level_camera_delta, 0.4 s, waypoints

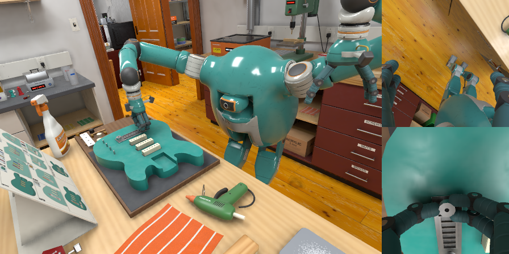R -264 469 882, -1 100 -1, 62 0 -78, 10, tips 0 -15 129, 12 13 130, -12 13 130. L 361 263 570, 0 100 0, -99 0 13, 126, tips 0 75 145, 12 -74 147, -12 -74 147. Base. Camera 1397, -5 48 88, 99 11 0

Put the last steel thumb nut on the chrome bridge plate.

R499500500500522500501t500499500i500501500m500501500 L500499500 B500500500
